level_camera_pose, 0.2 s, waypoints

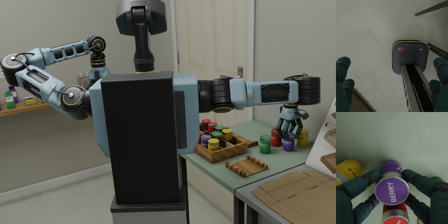R 488 582 1329, -1 100 0, -89 -1 -46, 27, tips 19 -22 130, 19 21 131, -19 21 130, -19 -22 130. L -294 356 1315, 0 100 0, 100 0 -4, 112, tips 19 66 131, 19 -66 131, -19 -66 131, -19 66 131. Base. Camera 649, -2 31 95, 100 7 0
R622646582499600500411499454027t500500500i500500500m500500500r500500500 L426589579500600500600500496112t500500500i500500500m500500500r500500500 B500500500

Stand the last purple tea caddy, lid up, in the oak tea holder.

R622642582499600500411499454012t499509498i500482494m500483494r500518494
